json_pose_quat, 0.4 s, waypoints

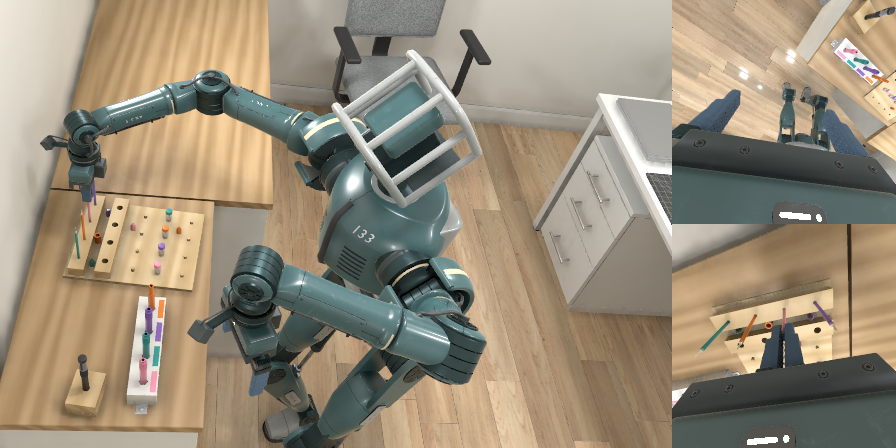R 537 -450 129, 0 0 -100, -42 -91 0, 4. L 440 253 451, 0 0 -100, 0 -100 0, 110. Base. Camera 734 791 1428, -41 -55 -72, -89 42 19
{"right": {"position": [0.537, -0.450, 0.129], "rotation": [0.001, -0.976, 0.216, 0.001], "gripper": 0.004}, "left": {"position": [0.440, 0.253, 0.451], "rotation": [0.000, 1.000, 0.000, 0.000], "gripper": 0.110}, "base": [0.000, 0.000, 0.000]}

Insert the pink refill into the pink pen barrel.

{"right": {"position": [0.537, -0.450, 0.157], "gripper": 0.000}}
